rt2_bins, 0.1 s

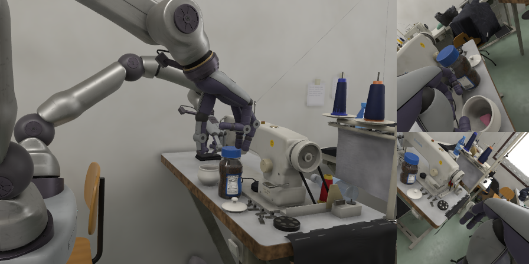R 428 -295 257, -1 0 -100, 97 24 -1, 81, tips 16 3 137, 27 100 138, 5 100 138, -11 30 88. L 602 247 96, -1 0 -100, -29 96 1, 18, tips 17 -23 115, 26 -80 114, 6 -37 98, -11 -31 88. Camera 183 -905 394, 30 94 -17, 95 -30 2

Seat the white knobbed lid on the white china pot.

0 128 128 128 128 128 128 61 128 128 128 128 128 128 128 128 128 128 128 128 128 128 128 128 128 128 194 130 132 134 128 122 136 128 123 135 128 128 128
